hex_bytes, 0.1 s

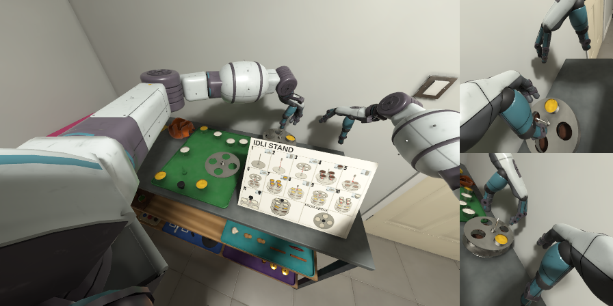R 500 435 625, -6 98 21, -27 -21 94, 119, tips 21 -14 152, 30 130 154, 6 130 154. L 303 435 685, -6 100 2, -81 -4 -58, 67, tips 22 -15 153, 34 -102 155, 9 -101 154. Base. Head 42 43. Camera 629, 0 69 73, 100 0 0

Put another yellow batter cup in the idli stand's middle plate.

80080080080080080000080080080080080080080080080078990C82B8077FF814719800800800800800800800800800800800800800800
